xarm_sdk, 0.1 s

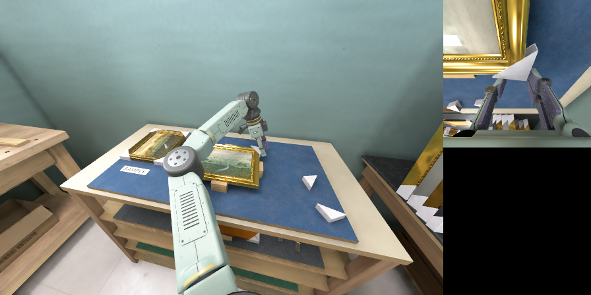R 843 51 71, 6 -39 -92, 99 15 0, 42. Base. Camera 238 31 482, 77 29 -57, 36 -93 0
arm.set_servo_cartesian([843.4, 50.5, 70.6, 179.8, 23.3, 98.5])
arm.set_gripper_position(301)
base.move(0.0, 0.0, 0.0)

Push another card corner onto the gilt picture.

arm.set_servo_cartesian([838.7, 57.3, 70.6, 179.9, 23.3, 98.5])
arm.set_gripper_position(196)
